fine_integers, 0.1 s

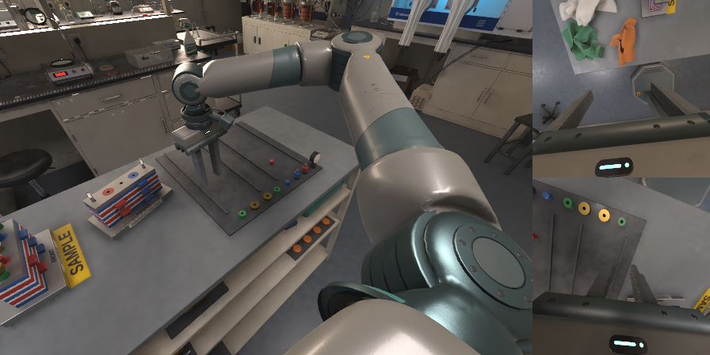R 583 -280 132, 0 0 -100, -16 99 0, 40. L 385 378 380, -1 -1 -100, 0 -100 1, 128. Base. Head -43 42. Camera 116 -57 577, 54 -51 -68, -69 -73 0
58289,-28045,13161,-2585,31268,-5,3993,38499,37793,38031,31351,12,-101,12800,0,0,0,-7559,7393

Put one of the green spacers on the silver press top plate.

53897,-29468,11021,-9322,30042,-80,3993,38493,37792,38037,31351,13,-97,12800,13,1,-5,-7539,7386
